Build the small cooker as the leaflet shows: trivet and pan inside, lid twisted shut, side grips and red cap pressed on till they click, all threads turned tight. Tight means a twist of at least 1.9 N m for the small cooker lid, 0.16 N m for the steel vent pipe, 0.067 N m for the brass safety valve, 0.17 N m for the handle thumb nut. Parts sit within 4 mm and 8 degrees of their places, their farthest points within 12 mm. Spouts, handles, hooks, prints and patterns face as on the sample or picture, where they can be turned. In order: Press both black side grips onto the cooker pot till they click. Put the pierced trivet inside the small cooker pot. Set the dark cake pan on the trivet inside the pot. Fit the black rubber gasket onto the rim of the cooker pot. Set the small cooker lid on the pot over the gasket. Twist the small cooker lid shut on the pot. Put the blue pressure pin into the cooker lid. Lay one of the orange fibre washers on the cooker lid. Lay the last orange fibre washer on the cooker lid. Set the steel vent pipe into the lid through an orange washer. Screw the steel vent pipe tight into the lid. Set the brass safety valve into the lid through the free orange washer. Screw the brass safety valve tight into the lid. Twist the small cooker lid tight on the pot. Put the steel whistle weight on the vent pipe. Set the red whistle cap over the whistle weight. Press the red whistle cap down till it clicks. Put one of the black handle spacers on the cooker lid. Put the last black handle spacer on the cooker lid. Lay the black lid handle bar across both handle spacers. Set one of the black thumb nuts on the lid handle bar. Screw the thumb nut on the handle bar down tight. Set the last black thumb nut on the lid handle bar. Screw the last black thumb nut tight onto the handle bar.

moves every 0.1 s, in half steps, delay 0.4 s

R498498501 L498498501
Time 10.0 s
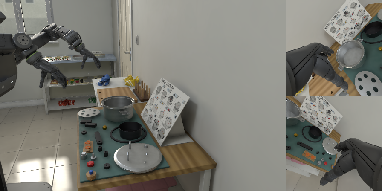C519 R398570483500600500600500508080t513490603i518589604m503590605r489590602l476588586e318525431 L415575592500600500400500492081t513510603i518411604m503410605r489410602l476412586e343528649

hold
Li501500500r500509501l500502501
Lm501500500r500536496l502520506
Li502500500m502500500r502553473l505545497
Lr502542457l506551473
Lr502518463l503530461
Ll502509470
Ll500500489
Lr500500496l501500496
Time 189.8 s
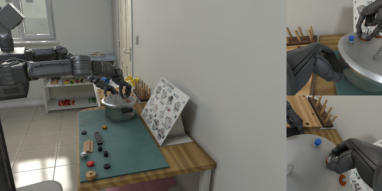C519 R465622597498600499585502553016t514524604i521553605m505554605r492534551l482533545e420555518 L440633620527577442409500458061t513490605i518417605m503416606r489420602l477421590e345566663

R497494497500542498500t500501500i500499500m500500499e481500547 Lt500485498i500509501m500502500
R497490497500470500500t500501500i500500499m500500499 L499498498t500490499i500507501m500501500
R497488497500414500500t500497499i500503499m500503499e523470429 Lt499492499i500505501
R499488498500378500500t500490500i500511500m500510500r500500502l500500501e530478404 Lt499494500i500504501m500500501r500501500
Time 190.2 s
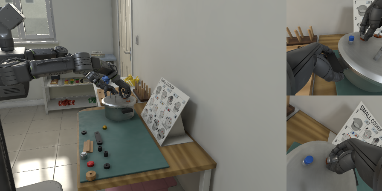C519 R465622597500600501596500472020t514522604i521555605m506556606r492534551l482533546e415556534 L440633620527577441409500458059t513489604i517418605m503417605r489420602l477421590e345566663

R501490496500362500500t499488499i499511500m500510500e527490400 Lt499495500i500503501
R504492499500360500500t499493500i499507500m500506500l500500501e522510413 Lt500496500m500499500r501500500
R504494501502362500500t499501500i499499500m500499500r500500502l500500501 Lt500497500i500503501
R498500500504364499500l500500501 Lt500493500i499507501m500501500r500501500
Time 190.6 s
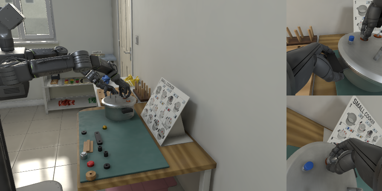C519 R465621597500600500600500494024t514520604i521557605m506558605r492534551l482533546e418552527 L440633620527577441409499458060t513490604i518417605m503417605r489420602l477421590e345566662

R492506498504368499500i500499500m500499500r500500502l501500503 Lt500488499i499510501m500503500
R493508496504370499500t500505500i500496500m500495500 Lt500482497i499513501m500504500r500502500
R499506496504374499500i500496500 Li500512501r500503500
R500504498506402501500t500504500i500496500m500495500 Lt501485498i500509501
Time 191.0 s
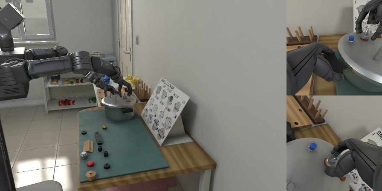C519 R465620597498600498574503567038t513513604i520564605m506565605r492533554l482533548e421556514 L440633620527577442409499458062t513490605i518417605m503416605r490420602l477421590e345566663

R498502500506442501500t500504500i500496500m500495500 Lt500489499i500507501m500501500r500502500
Ri500496500m500495500 Lt500492499i500505501
Rt500504500i500496500m500495500 Lt500494499i500504501m500499500
Rt500504500i500496500m500495500 Lt500496500i500503501r501501500
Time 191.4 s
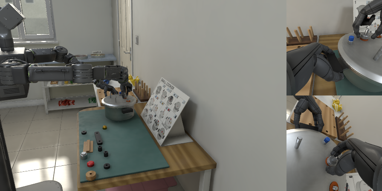C519 R465622597500600497510503599029t513518604i520560605m506560605r492533555l482533550e420569517 L440633620527577442409499458059t512489604i517418605m503417605r489421602l477421590e345566663

R497498497t500499500i500496500m499500500
R497498497500512498500t500502500i499500500m499498499 Lt500497500i500503501r501500500
R495498497500550498500t501513496i499496498m499493497r500500499l500500499e511478461 Lt500494500i500506501r500501500
R496498499500588500500t502522493i499492497m500490496r500500497l500500498 Lt500489499i500508501m500502500
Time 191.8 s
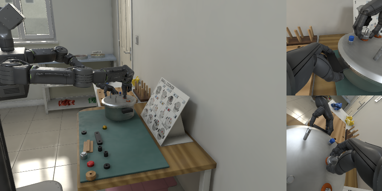C519 R465622597499600500493500600021t513521604i520556605m506555605r492534555l482533550e420570519 L440633620527577442409499458061t512490604i517417605m503416605r489421602l477421590e345566663

R498496500502614500500i499491497 Lt500484498i500511501m500503500r500502500
R504494501502624500500t503522492i498489497m500489495r500500497l500500498e498414501
R502494500502626499500t503524491i498488496m499488495l501500498 Lt501486498i500508501r501502500
R499494498502628499500t503526490i498488496m499488495r500500498 Lt500491499i500505501m500501500
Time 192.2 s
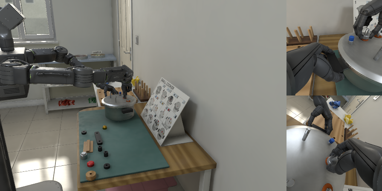C519 R465622597500600499508501600018t512523604i520554605m505554605r492534555l482533550e421567514 L440633620527577442409499458061t513490605i518418605m503416605r489421602l477421590e345566663

R495494497502632499500t503527489r500500498l500500498e482458570 Lt500494499i500504501m501500500
R492496498503638497500t503523492i499490497m500491496e481494584 Lt500495500r500501500
R494496499501642496500t501509498i499495499m500496499r500501500l501500500 Lt500496500i500503501m500499500
R496498499500642498500t500499500i499500500m500500499r500500501l500500501 Lt500497500
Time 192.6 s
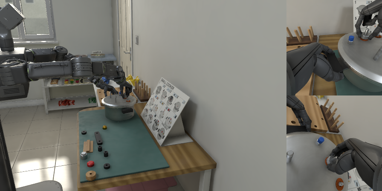C519 R465622597499600499570502571017t512523604i520553605m505552605r492533552l483533547e420554515 L440633620527577442409499458059t512489605i518417605m503417605r489421602l477421590e345566662

R496498499500606498500t500499500i500501500m500501500l500500501 Lt500496500i499505501
R494498499498558500500t501502500i500499500m500499500 Lt500492499i499507501m500501500
R494492499498486500500t501502500i500500499m500499500 Lt500487498i499510501m500503500
R493490496500424502500t501499499i500502499m500501499e522478439 Lt500484498i500510501r501502500
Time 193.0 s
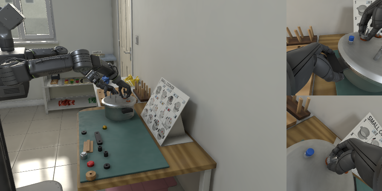C519 R465622597499600501600501500018t512523604i520554605m505553605r492534550l483533546e417554530 L440633620527577442409499458061t512490605i518417605m504416605r489421602l477421590e345566662

R497488495500384502500t501493499i500509500m500509499r500500501l500500501e531478402 Lt500487498i500508501
R501488496500366502500t501489499i500514500m500513499r500500502e528488398 Lt500490499i500506501m500501500
R504492499502362500500t500493500i500508500m500510500l500499502e523508409 Lt500493500i500504501m500500501r501501500
R504492501502362500500t500500501i500500501m500501500r500500502 Lt500496500i500503501
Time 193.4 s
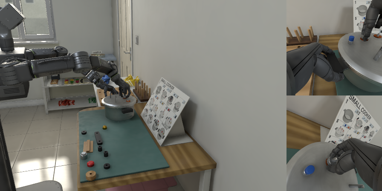C519 R465622597500600500597500475021t512521605i520555605m505555606r492533551l482533546e416554532 L440633620527577441409499458060t513490604i517418605m503417605r489421602l477421590e345566663

R500498500504366499500 Lt500496500m500499500
R494504499504368499500i500497500r500500502l500500501
R493508496504372499500t500506500i500496500m501497501l500500501 Lt500492499i499507501m500501499
R497508495504374501500t500506500i500494500m501496501 Lt500487499i499510501m500503500
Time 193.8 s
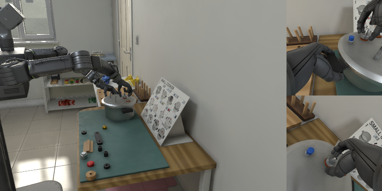C519 R465620597498600499582502557040t513513604i520566605m505566605r492533553l482532548e420554516 L440633620527577442409499458061t513490605i518417605m503416606r489421602l477421590e345566663

R499506496504396501500t500505500m500496500 Lt500485498i500511501
R497504497506434501500t500505500i500494500m500494500 Lt500487498i500507501r500502501
Rt500505500i500494500m500495500 Lt500490499i500505501m500501500
Rt500505500i500494500m500495500 Lt500493500i500504501m500500501
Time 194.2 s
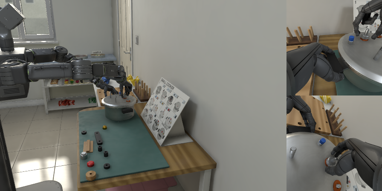C519 R465621597500600498530502595032t513517605i520562605m505563605r492533555l482532549e421566513 L440633620527577442409499458060t513490604i517417605m503416605r489421602l477421590e345566663

Rt500500499i500499500m500494500 Lt500495500i500504501m500499500r501500500
R499498498t500506498i499495498m500497498 Lt500496500i500503501
Rt501517494i498490496m499493496r500501498l501501499 Lr501499500
Rt503527490i498485495m499488494r500500497l501500498 Lt500492499i499507501m500501500
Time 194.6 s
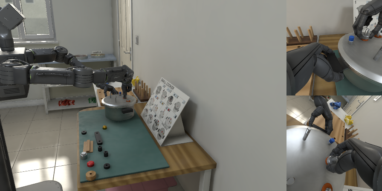C519 R465622597499600500493500600021t513522605i520555606m505557606r492533555l482532550e420571518 L440633620527577442409499458060t512490604i517417605m503417605r489421602l477421590e345566663

Rt503524491i498487496m500490496l501500498 Lt500487498i499510501m500502500r500501500
Rr500500498l500500498 Lt501485498i500511501m500503500
R496496499498522500500t503523491i498487495m500490496r500500498l500500498 Lt501487498i500509501
R494496501498560500500t503524491i498486495r500500498e508466459 Lt500490499i500506501m500501500
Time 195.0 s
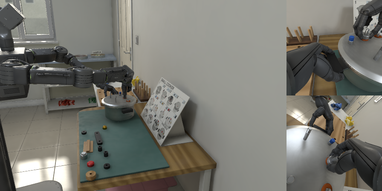C519 R465622597499600500493500600017t513524604i520554605m505554604r492534553l482533549e420571518 L440633620527577442409499458061t513490605i517417605m503416605r490420602l477421590e345566663

R496494501500596500500r500500498l500501498 Lt500493499i500505501
R502494500502618499500t503526489i497486495m500489495r500500498 Lt500494500i500504501m500499500
R504492499502624499500t503527489r499501498l500501498 Lt500496500i500503501r501500500
R502494499504628499500 Lt500497500
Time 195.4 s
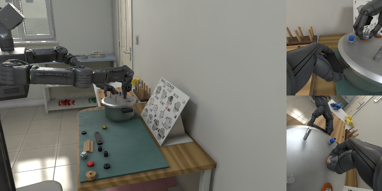C519 R465622597499600499500501600016t513524604i521554605m505554605r492533551l482533546e421569516 L440633620527577442409499458059t513489604i517418605m503417605r489421602l477421590e345566663

R499494498504630499500r500501499e485444554 Li500503501r500499500
R495494497502634499500 Lt500496500i500506501
R492496498500640498500t502520493i497490497m499492497l500501499e479502592 Lt500491499i500509501m500502500r500501500
R494496499500642498500t501505499i499497499m500497499l500501500 Lt500488499i500509501m500503500
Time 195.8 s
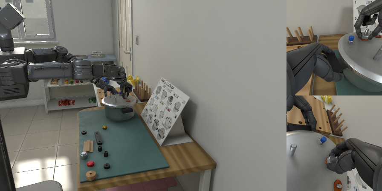C519 R465622597499600498561502580016t513524604i521553605m506554604r492534549l482534544e421556514 L440633620527577442409499458061t512490604i517416605m503416605r489420602l477421590e345566662

R497496497500634498500t500499500i500500499m501500500l500500501 Lt501487498
R497496497499592498500t500498500i500501500m501501500l500499501 Lt500489499i500506501r500501500
R495496497498538500500t501501500i500499500m500500499 Lt500492499i500505501m500501500
R493494496498466500500t501501499i500501500m500500499 Lt500494500i500504501m500500501
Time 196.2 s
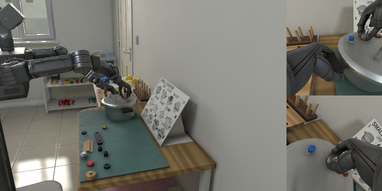C519 R465622597499600500599501515017t512524604i521554606m505555605r492534548l482535543e418553526 L441633620527577442409499458060t513490604i518418605m503417605r489420602l477421590e345566663

R495490497500410502500t501497500i500504500m500504500e525478426 Lt500496500
R497488497500376502500t501490500i500512500m499512501r500499502l501499502e529478400 Lt500496500i499503501
R501490496500364502500i499512500m499514500r500499505l501499503e525490401 Lt500497500m500500499r501500500
R504494499502362500500t500494500i499507500m499506500e520512412 Lt500493499i499508501m500501499r500501500
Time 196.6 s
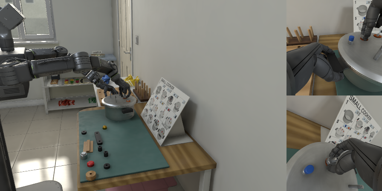C519 R465622597500600500596500473021t512521605i522555605m506556604r492534548l482534544e415556534 L440633620527577441409499458060t513490604i518417605m503416605r489420602l477421590e345566662

R504496499502364500500t500501500i499498500m500497500 Lt500488499i500511502m500503500
R498500500504366499500r500500502l500500501 Lt500485498i500512501r500502500
R492506498504370499500t500503500i499498500m500499500r500500503l500500503 Lt500488499i500508501
R493508496504372499500t500505500i500495500m500496500 Lt500490499i500506501m500501500
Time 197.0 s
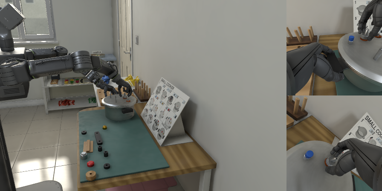C519 R465620597499600499593501536041t513513605i521566605m505568605r492533552l482533547e420553518 L440633620527577442409500458061t513490605i517416605m503416605r489420602l477421590e345566662

R499508496504378501500i500494500m500495500 Lt500493499i500505501
R499506498504408501500t500504500i500494500 Lt500495500i500504501m500499500r501501500
R496504499504446501500t500504500i500494500m500495500 Lt500496500i500504501
Rt500504500i500494500m500495500 Lt500497500i500503501r501500500
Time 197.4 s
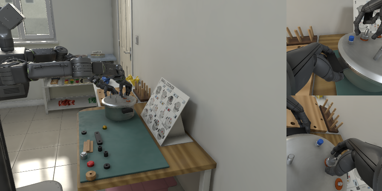C519 R465621597499600498542502591036t513515605i520564606m505564605r492533555l482533549e421563512 L440633620527577442409500458060t512489605i517418605m503417605r489421602l477421590e345566663

R497498497t499505500i500494500m500495500 Lt500495500i500506501
R499496496500498500500t499505500i500494500m500495500 Lt500490499i499509501m500502500r500501500
Rt500503499i499497499m500498499 Lt500485498i499511501m500503500r500502500
R497498497t501514496i498492497m499494497r500500498l500500499 Lm500503500
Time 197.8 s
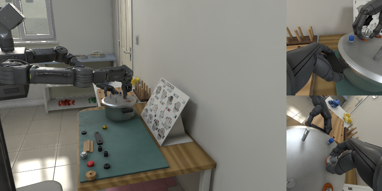C519 R465622597499600499494501600023t513520605i520556606m505558605r492533556l482533550e420570518 L440633620527577442409499458061t513490605i518417605m503416605r490421602l477421590e345566663

R497498497500516500500t502523491i497487495m499489495l500500498 Lt500488498i500507501m500502500
R494498499500554498500t503527489i497485494m499487494r500500497e511474461 Lt500492499i500506501m500501500
R496496499500592498500t503527489i498484494m500486494l501500498 Lt500494499i500505501
R500494500500616498500i498484494r500500498l501500498 Lt500495500i500504501m500499500
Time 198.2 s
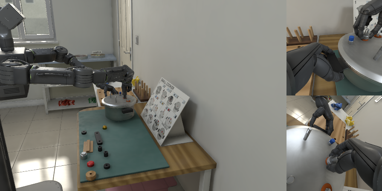C519 R465622597499600500493500600019t513522605i520553606m505556605r492533556l482533550e420571519 L440633620527577441409499458059t513489605i517418605m503417605r489421602l477421590e345566662

R504494499502624500500r500500498 Lt500496500i500503501r501501500
R502494499504626501500r500500498l500500498 Lt500497500
R499494496504628499500e488444551 Lt500498500i500503501r501500500
R495496495503634497500r499500498l500500498 Lt500495500i500507501m500501500r500501500
